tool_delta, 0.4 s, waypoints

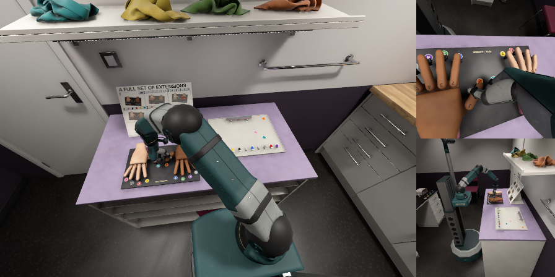R -227 728 461, 44 80 41, -53 60 -60, 0, tips 50 42 119, 20 48 121, 6 40 64. Base. Head -9 52. Camera 781, 0 78 62, 100 0 0

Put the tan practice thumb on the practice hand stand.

R500502501500500500500t495502501i500499499m500500500 B500500500 E501500
